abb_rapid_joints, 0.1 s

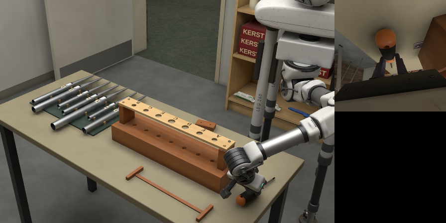R joints -37 109 110 95 53 98 -34, 656 -32 26, -53 16 -83, -26 -96 -1, 27. Torso joints 520. Base. Camera 1710 153 933, -78 -37 -51, -44 90 1
MoveAbsJ [-36.6,108.8,109.8,94.7,52.8,98.0,-34.3], vmax, fine, tool0;
g_MoveTo 27.2;
Set_torso [520.5];
Set_base [0.0,0.0,0.0];

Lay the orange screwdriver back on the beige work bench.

MoveAbsJ [-36.8,108.1,110.2,95.0,53.6,96.7,-34.2], vmax, fine, tool0;
g_MoveTo 0.5;
Set_base [-0.1,0.1,0.0];
